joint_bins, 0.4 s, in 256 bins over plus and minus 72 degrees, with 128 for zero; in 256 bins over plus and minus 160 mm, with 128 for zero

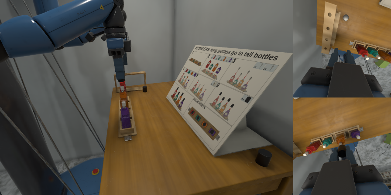R joints -33 -7 119 0 -113 39, 332 -50 193, 0 0 -100, -10 -100 0, 26. L joints 4 -11 123 0 -112 0, 355 237 192, 0 0 -100, 8 -100 0, 27. Torso joints 783. Base. Camera 341 -562 315, 14 91 -40, 98 -18 -5

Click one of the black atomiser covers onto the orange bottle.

127 128 126 128 130 129 2 128 128 128 128 128 128 73 128 128 128 128
